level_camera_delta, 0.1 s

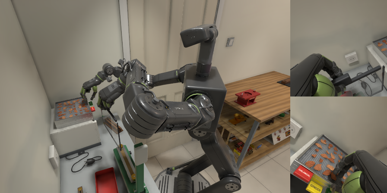R -360 520 863, -24 97 -9, -87 -25 -43, 20, tips 15 30 124, 24 64 125, 6 64 125, -10 40 66, -21 39 60. L -178 406 607, -22 96 19, 85 9 53, 7, tips 15 -37 124, 23 -59 125, 6 -59 125, -10 -43 56, -22 -42 51. Base. Camera 814, -1 51 86, 100 1 0

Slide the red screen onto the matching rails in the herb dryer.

R494517500500500500499t500500500i500500499m500500500r500500500l500500500 L500499500500500500493t501484494i499508497m499508496r500501500l500500500 B500500500
